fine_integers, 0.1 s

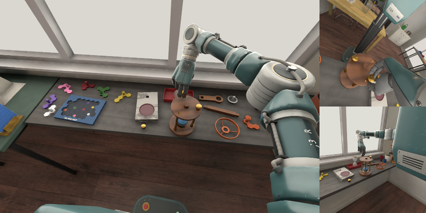R 556 -20 212, 1 1 -100, -98 21 -1, 19, tips 15 29 124, 24 63 125, 6 62 125, -10 43 56, -22 42 51. Base. Camera 128 11 661, 59 11 -80, 18 -98 0
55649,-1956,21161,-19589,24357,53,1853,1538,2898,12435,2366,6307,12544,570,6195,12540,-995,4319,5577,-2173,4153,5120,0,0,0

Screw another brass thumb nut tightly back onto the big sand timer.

55678,-1966,20608,-19588,24361,43,373,1638,3988,12141,2256,5621,12336,634,5750,12326,-1007,4348,5552,-2134,4152,5123,1,6,0
